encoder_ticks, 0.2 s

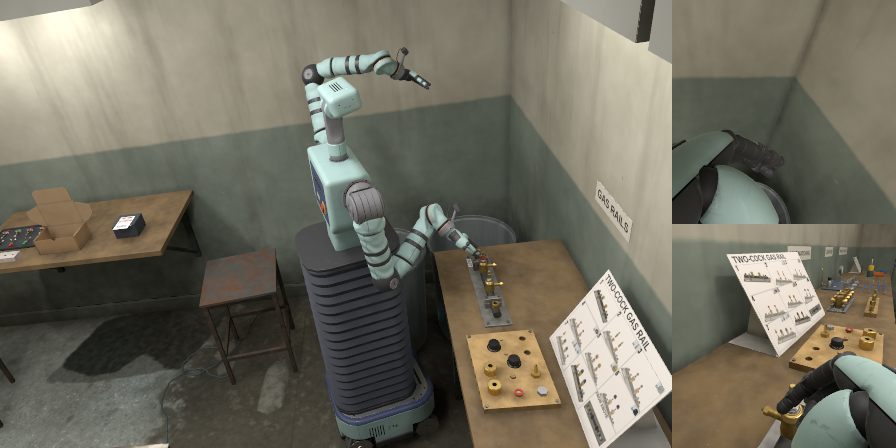R joints 2 3 -25 123 -7 -129 165, 391 -241 135, 70 -11 -71, -16 -99 0, 24, tips 13 14 104, 13 65 105, 5 37 62. L joints 8 145 25 111 -82 65 -59, 426 240 597, 65 -55 -53, -41 -84 36, 81, tips 13 10 103, 18 -89 104, 3 -89 105. Torso joints 376. Base. Camera -292 -1665 1287, 12 84 -53, 96 -24 -16
2067,2085,1759,3446,1968,580,3929,24,13,14,104,13,65,105,5,37,62,2144,3696,2336,3313,1113,2788,1377,81,13,10,103,18,-89,104,3,-89,105,376,0,0,2048

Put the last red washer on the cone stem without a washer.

2013,2158,1807,3517,2008,616,3905,24,13,14,104,13,64,105,5,37,62,2144,3696,2335,3313,1113,2788,1377,81,13,10,103,18,-89,104,3,-89,105,375,0,0,2048
